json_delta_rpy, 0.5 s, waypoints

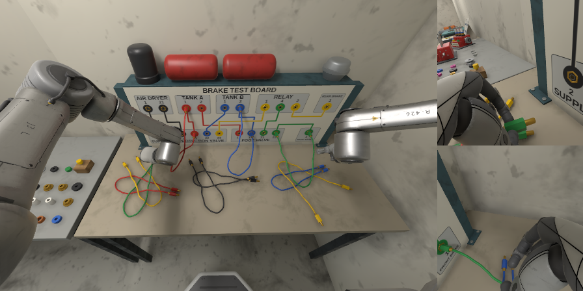R 566 -431 192, 57 18 -80, 3 -98 -20, 10, tips 17 32 122, 19 69 124, 7 47 80, -11 43 71. L 650 294 69, 44 7 -90, -15 -98 -14, 2, tips 18 -38 121, 20 -64 123, 7 -48 68, -11 -46 60. Base. Head -1 47. Camera 137 -3 703, 68 -1 -74, -1 -100 0

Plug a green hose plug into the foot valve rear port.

{"right": {"position": {"x": -0.8, "y": 0.7, "z": 0.7}, "thumb": {"thumb_x": -0.3, "thumb_y": 0.4, "thumb_z": -0.6}, "index": {"index_x": 0.0, "index_y": -0.2, "index_z": 0.0}, "middle": {"middle_x": -0.3, "middle_y": 0.2, "middle_z": -0.3}, "ring": {"ring_x": 0.0, "ring_y": 0.0, "ring_z": 0.1}}, "left": {"position": {"x": -11.9, "y": 25.4, "z": 118.5}, "rotation": {"roll": -19.6, "pitch": -5.0, "yaw": 2.6}, "grip": 0.00, "thumb": {"thumb_x": 2.1, "thumb_y": -23.6, "thumb_z": -9.9}, "index": {"index_x": 3.7, "index_y": 24.0, "index_z": -15.1}, "middle": {"middle_x": 0.0, "middle_y": -0.1, "middle_z": 0.0}, "ring": {"ring_x": 0.0, "ring_y": -0.1, "ring_z": 0.1}}, "base": {"forward": 0.1, "left": 0.0, "turn_left": 0.0}}
